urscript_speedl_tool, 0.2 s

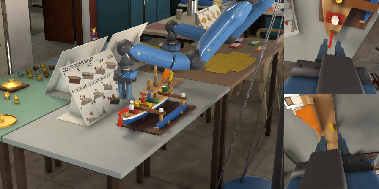R 164 771 2577, 0 100 0, 86 0 -51, 33. L -77 735 1964, -1 100 -3, 86 0 -51, 24. Base. Camera 901, 0 35 94, 100 0 0

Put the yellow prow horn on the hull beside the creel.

speedl(in_tool([-0.004, 0.001, 0.127, -0.04, 0.02, 0.00]), a=5) # right
rq_move(164) # right
speedl(in_tool([0.000, 0.000, 0.000, 0.00, 0.00, 0.00]), a=5) # left
rq_move(190) # left
set_base([0.000, 0.000, 0.00])
